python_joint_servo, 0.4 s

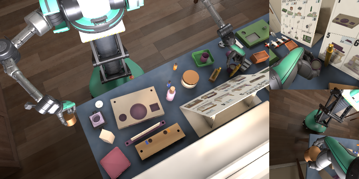R joints 107 55 -100 86 106 -88 -130, 541 -296 116, 46 -7 -89, -82 36 -45, 51, tips 15 13 124, 24 79 125, 7 80 125, -10 43 56, -22 41 51. L joints 56 91 -71 75 77 -21 72, 512 671 45, 47 -25 -85, -47 -88 0, 24, tips 15 -19 124, 15 -71 125, 7 -44 70, -10 -40 63, -21 -39 56. Torso joints 218. Base. Camera 902 -12 1026, -40 8 -91, 30 95 -5
right.servo_j([1.863, 0.966, -1.746, 1.500, 1.854, -1.544, -2.272])
right.gripper.move(0.051)
right.move_thumb(0.015, 0.013, 0.124)
right.move_index(0.024, 0.079, 0.125)
right.move_middle(0.007, 0.080, 0.125)
right.move_ring(-0.010, 0.043, 0.056)
right.move_little(-0.022, 0.041, 0.051)
left.servo_j([0.983, 1.587, -1.241, 1.309, 1.344, -0.371, 1.249])
left.gripper.move(0.024)
left.move_thumb(0.015, -0.019, 0.124)
left.move_index(0.015, -0.071, 0.125)
left.move_middle(0.007, -0.044, 0.070)
left.move_ring(-0.010, -0.040, 0.063)
left.move_little(-0.021, -0.039, 0.056)
torso.move(0.218)
base.move(0.000, 0.000, 0.000)

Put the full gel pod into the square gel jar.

right.servo_j([1.863, 0.967, -1.746, 1.501, 1.854, -1.544, -2.272])
right.gripper.move(0.036)
right.move_thumb(0.017, 0.034, 0.121)
right.move_index(0.023, 0.069, 0.124)
right.move_middle(0.007, 0.069, 0.122)
right.move_little(-0.021, 0.041, 0.052)
left.servo_j([0.987, 1.601, -1.235, 1.323, 1.349, -0.381, 1.246])
left.gripper.move(0.008)
left.move_thumb(0.017, -0.038, 0.120)
left.move_index(0.017, -0.054, 0.121)
left.move_middle(0.007, -0.044, 0.065)
left.move_ring(-0.010, -0.040, 0.058)
left.move_little(-0.021, -0.040, 0.053)
